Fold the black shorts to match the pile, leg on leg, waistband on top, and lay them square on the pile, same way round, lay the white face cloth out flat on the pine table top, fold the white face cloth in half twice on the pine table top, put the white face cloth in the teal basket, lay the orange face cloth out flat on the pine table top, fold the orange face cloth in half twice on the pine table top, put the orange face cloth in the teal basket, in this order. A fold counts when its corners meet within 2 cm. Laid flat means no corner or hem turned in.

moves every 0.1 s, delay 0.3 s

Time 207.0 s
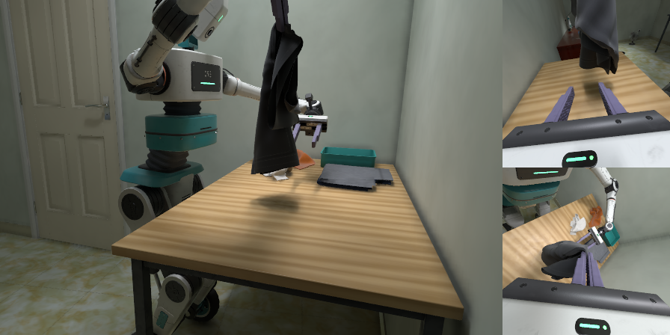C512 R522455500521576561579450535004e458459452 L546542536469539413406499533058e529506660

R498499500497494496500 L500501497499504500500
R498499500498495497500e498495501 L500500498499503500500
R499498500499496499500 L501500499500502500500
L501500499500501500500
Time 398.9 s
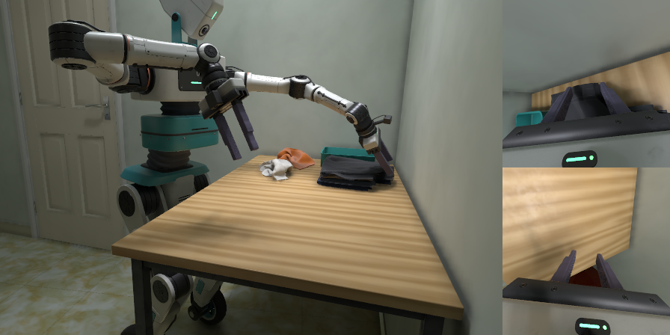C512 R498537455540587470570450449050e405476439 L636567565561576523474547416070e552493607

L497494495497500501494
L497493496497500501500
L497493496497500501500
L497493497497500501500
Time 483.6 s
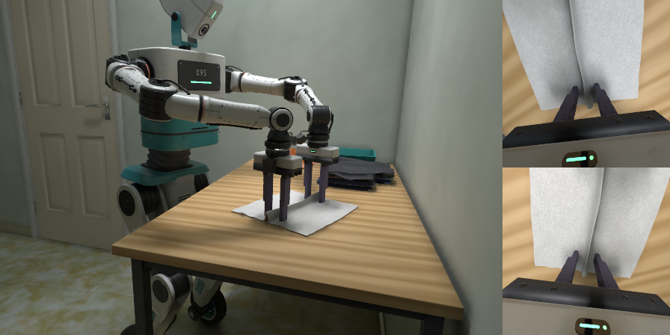C512 R519583467500600500576500435039e446505454 L553583507501600500424501566040e544496579

hold
R500503499500500501493 L501504501501500500493
hold
R500503500500500500500
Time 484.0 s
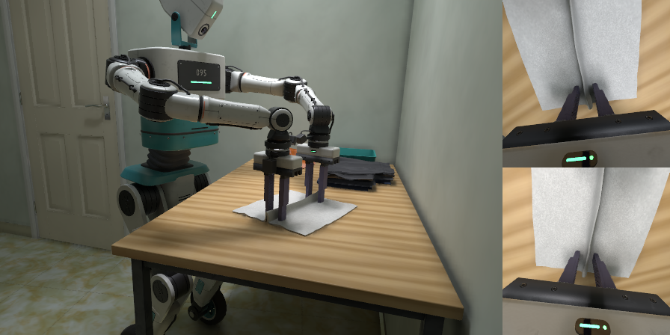C512 R519583467500600500576500435032e446505454 L553583507500600499425500566033e544496579

hold
R500504500500500500494 L500504501500500500493
hold
hold
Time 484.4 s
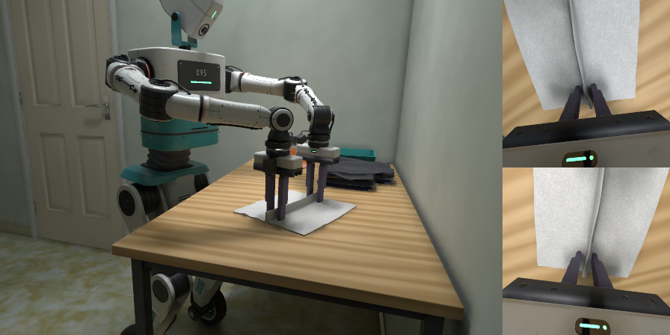C512 R519583467500600500576500435026e446505454 L553583507500600500425500566026e543496578

hold
R500503499500500500492 L500504501500500500493
hold
hold
hold
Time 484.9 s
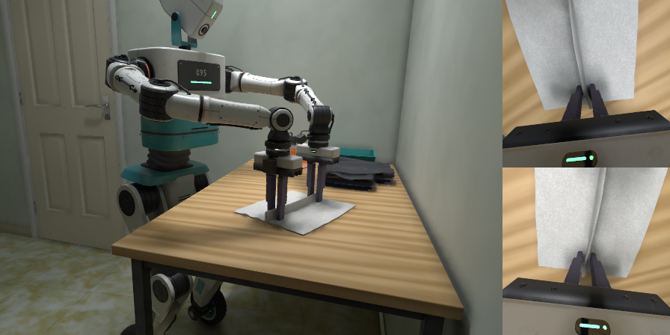C512 R519583467500600500576500435020e446505454 L553583507500600500425500566020e544496579

R500504499500500500495 L501504500501500500494
hold
L500504501
hold
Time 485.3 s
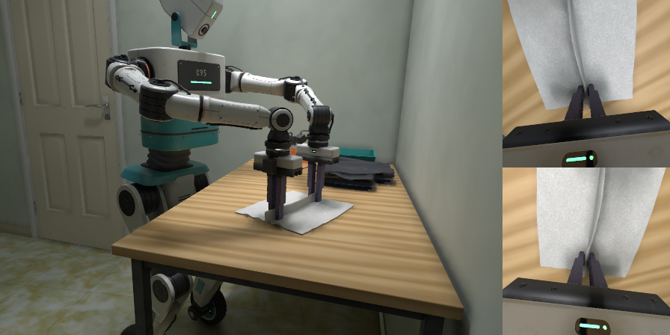C512 R519583467500600500576500435008e446505454 L553583507500600499425500566007e544496579

hold
hold
hold
hold
hold
hold
hold
hold
hold
hold
hold
hold
hold
hold
hold
hold
hold
hold
L500505501
hold
L500504501
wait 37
R499501500 L500502501
R499498500 L500499501
R500494500 L500495501
R500489500 L500489501
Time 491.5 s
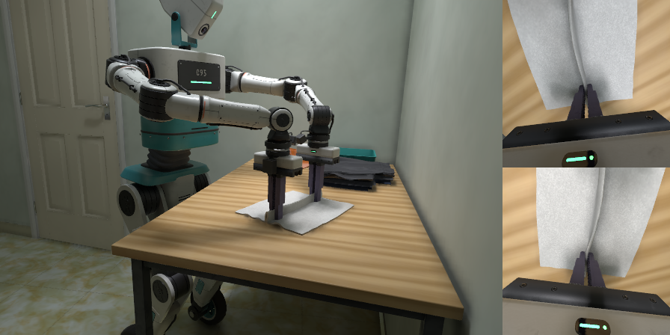C512 R519583467500600500576499435008e446505454 L553583507500600500425500566007e544496579

R500484500 L500484500
R500481500 L500481500
R500479500 L500479500
R500479500 L500478500
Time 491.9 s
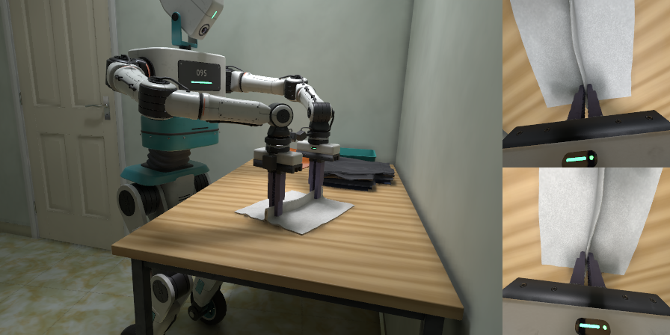C512 R519580467500600500576500435007e445504454 L553580507500600500425500566007e544495579

R500478499 L500479501
R500479499 L501479500
R500479500 L500479500e501487501
R500479500 L500479500e500486502
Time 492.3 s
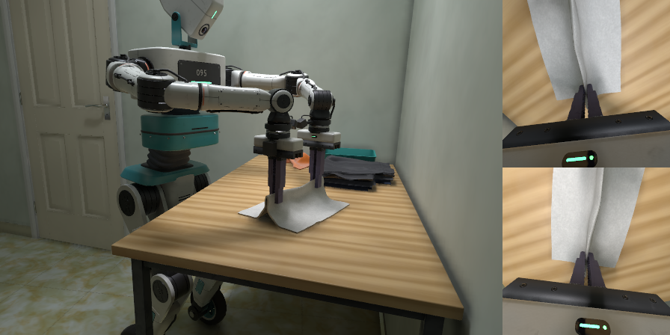C512 R519570467500600500576499435007e445500452 L553570507500600500425500566007e545491580

R500479499 L501479500500500499500
R501480498499500499500 L502480499499500499500
R504480496497500497500 L505480496497500498500
R508481494496500496500 L508481494496500496500
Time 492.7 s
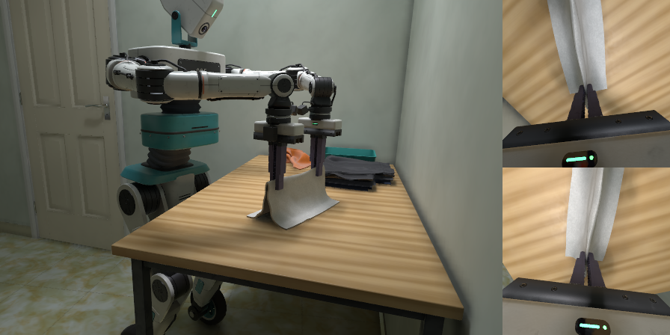C512 R519561467500600500576499435007e445495452 L554561507500600500425500566007e545485581

R511485491496500495500 L511485491496500494500
R514489488495500494500 L514490489495500494500
R515494486494500493500 L516493487494500493500
R516496486494500493500 L517495487494500493500
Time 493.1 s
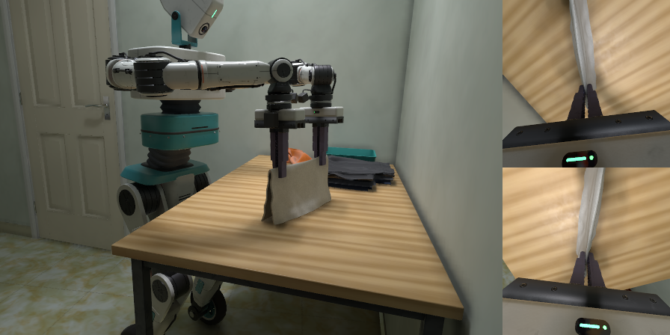C512 R521552465505600495576493435007e445491451 L556553505505600495425507565007e546481583

R517497486494500493500 L517498486494500493500e499496498
R517498486494500493500 L517499486494500493500
R514499487495500494500 L514499487495500494500
R512499490497500496500 L511499490496500496500
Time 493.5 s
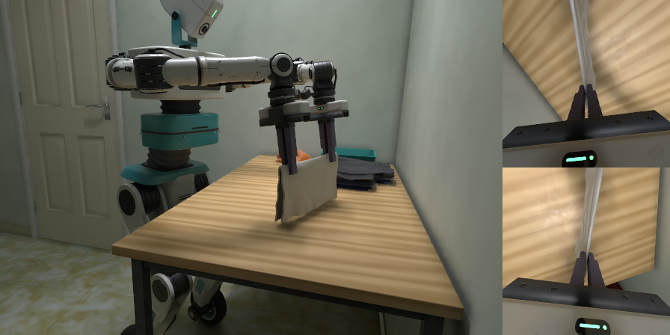C512 R528550459515598487574480436007e445489451 L563550499515598487426520564007e546480583

R508500493498500497500 L508500493498500497500
R506500496498500498500 L506500495498500498500
hold
R501500499 L501500500
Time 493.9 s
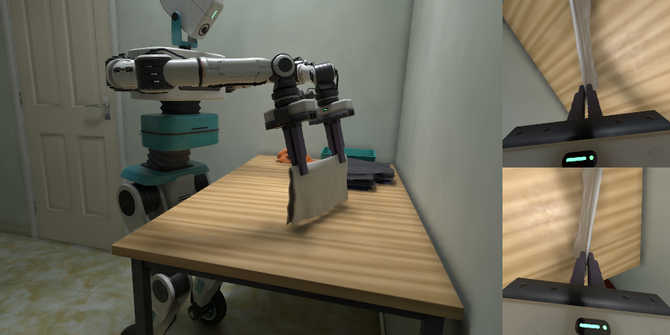C512 R534549454522596481572471437007e445489451 L569549494522596481428529563007e545479582

hold
hold
L500500500
hold
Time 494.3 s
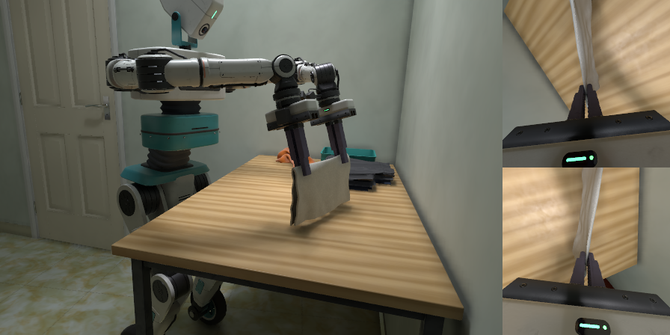C512 R535549453523595480572469438007e446489452 L570549493523595479428531562007e545480582

hold
hold
hold
hold
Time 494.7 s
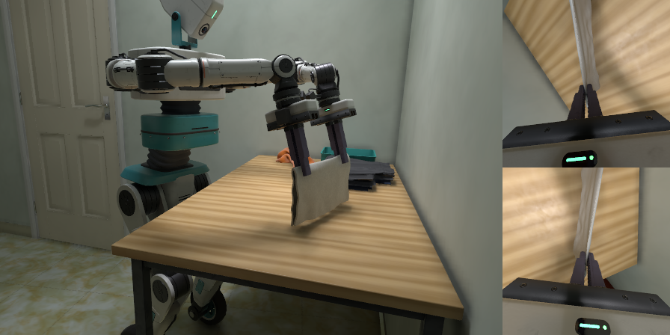C512 R535549453523595480572469438007e446489452 L570549493523595479428531562007e545480582

hold
hold
hold
hold
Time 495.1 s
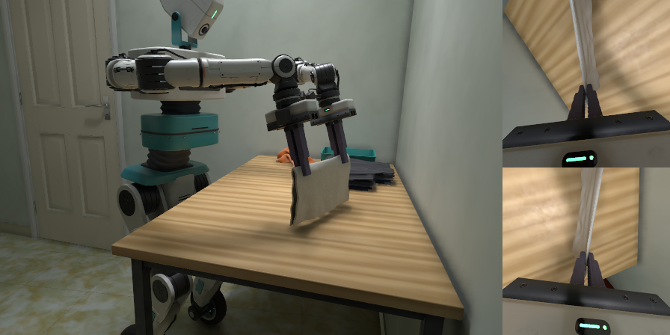C512 R535549453523595480572469438007e446489452 L570549493523595479428531562007e545480582

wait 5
R500500501
R499501502499500499500 L499501501500500499500
R498503503499500498500 L498502503499500498500
R497504504498500498500 L497503504498500498500
R496505506498500497500 L496504505497500497500
R495507508497500496500 L494507507497500497500
R493508508497500496500 L493508508497500496500
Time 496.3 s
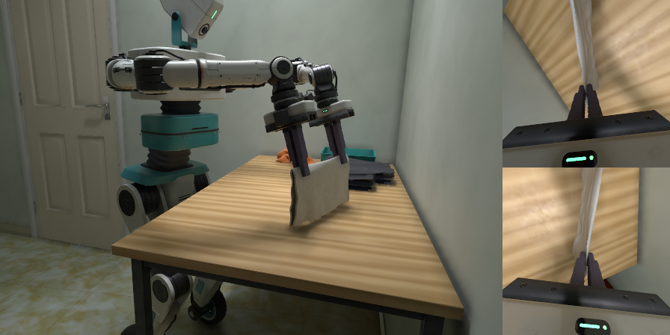C512 R534550454525595479571467438007e445490451 L569550494525595479429533562007e546480583

R492508508497500496500 L493508507497500496500
R492509507497500496500 L492508507497500496500
R492509508497500496500 L492508507497500497500
R491508507497500497500 L491509508497500497500
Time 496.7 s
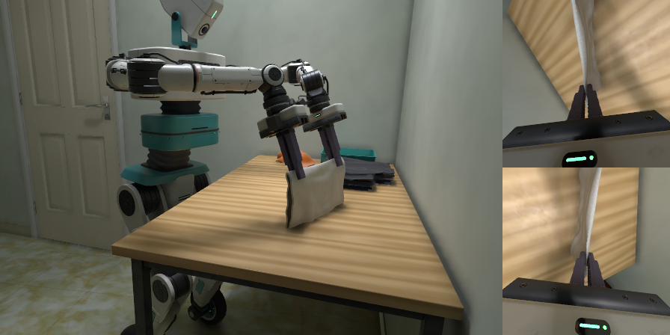C512 R532553457530592474570461440007e442492449 L567553497530592474431539560007e548480588

R491508507497500497500 L491509507497500496500
R492509507497500496500 L491509506497500496500
R492509507497500496500 L492509507497500496500
R492510507497500497500 L492509507497500497500e502501509
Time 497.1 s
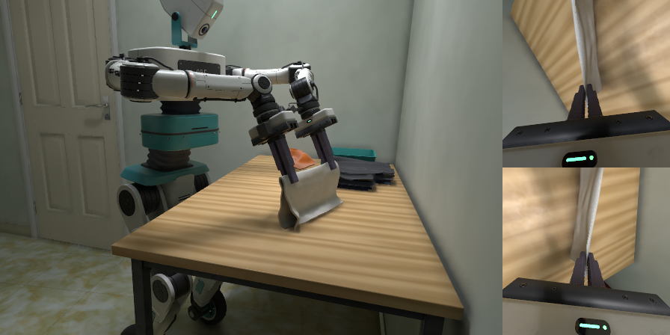C512 R528557460535589470567454442007e438494447 L563557501535589470433546558007e549481593

R492510506497500497500 L493509507497500497500
R492509506497500496500 L493509506497500496500
R492510507497500496500 L492510506497500496500
R493510507497500497500 L492511507497500497500
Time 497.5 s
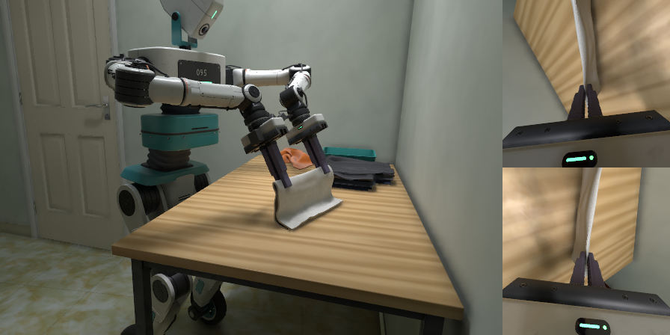C512 R525561463540585466564447444007e435497446 L559561503540585466436552556007e550483597

R493510506497500497500 L493510507497500497500
R492510506497500497500 L493510506497500496500
R492510506497500496500 L492510506497500496500
R492510507497500496500 L492510507497500496500
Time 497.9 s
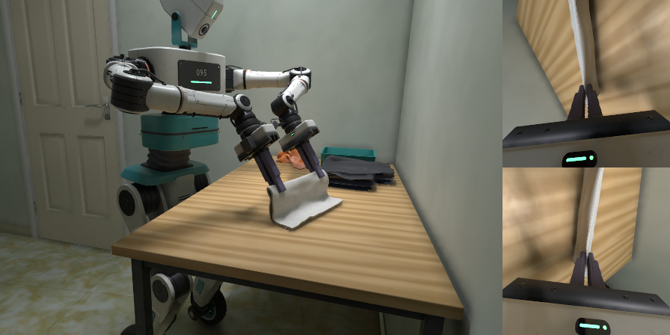C512 R521565466544581462561441447007e433500446 L556565506544581462439558553007e551486599

R492510507497501497500 L492510507497500497500
R492510506497500497500 L493510507497500497500
R493510506498500497500 L493510507498500497500
R492510506498500498500 L492510506498500497500
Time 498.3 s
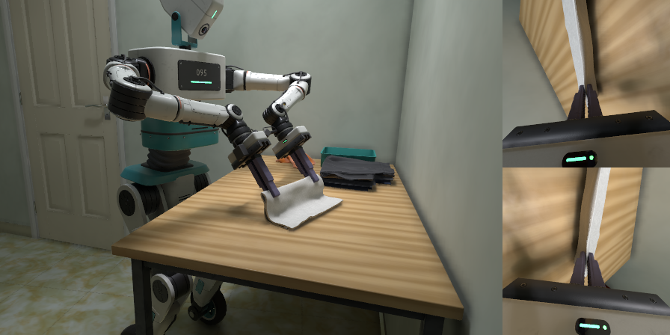C512 R518569469549577458558436450007e432504446 L553569509548577458442564550007e551490600

R492510507498500498500 L492510507498500497500
R492509508497500497500 L491510507498500498500
R491509508497500497500 L492508507498500498500
R491508508498500497500e504502502 L491508507498500497500e498508499
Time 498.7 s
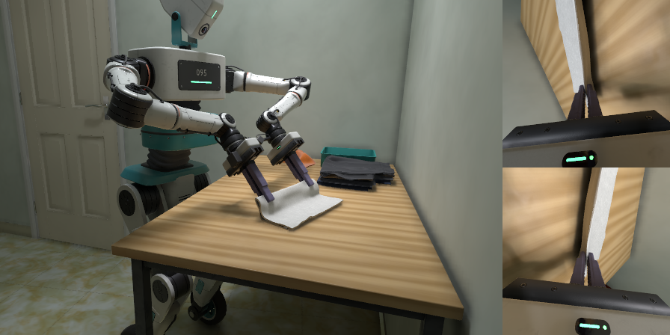C512 R514574472551573455555432452007e431508447 L549574512552573455445569548007e551495601

R492507507e509493502 L492507507e499506499
R493505506499500499500e512487502 L493505506498500499500e499506500
R494503504e511488502 L494504506499500499500
R496502503499500500500e507493501 L496502504
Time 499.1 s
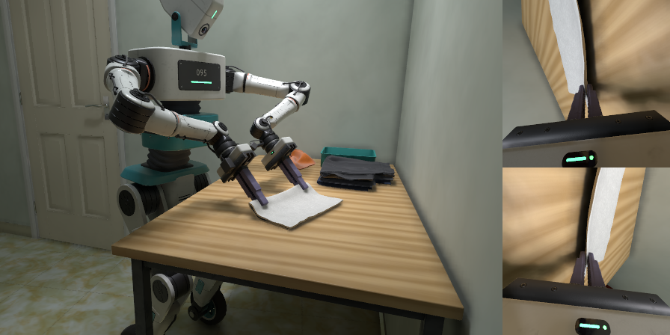C512 R511578475555569453552428454007e432511448 L546577515554570453448572546007e550499602

Re504497501 L498501501
hold
hold
hold
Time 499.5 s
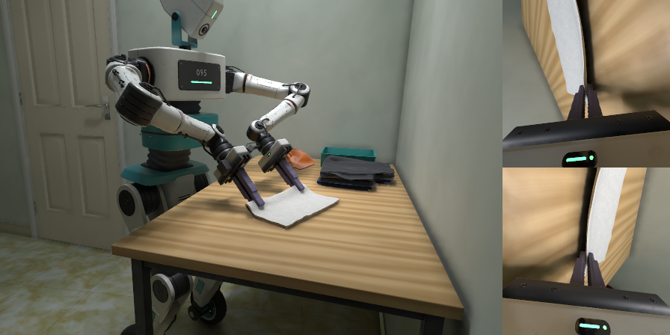C512 R509579477555568452552427456007e436507449 L543579517555568452449573545007e550501602

R501499499 L502498499500500500505
R503497498500500500520 L503496497500500500520
R505494496 L505494496
R505492496500500500540 L505492496500500500540
R501492498501500500540 L502492499500500500533
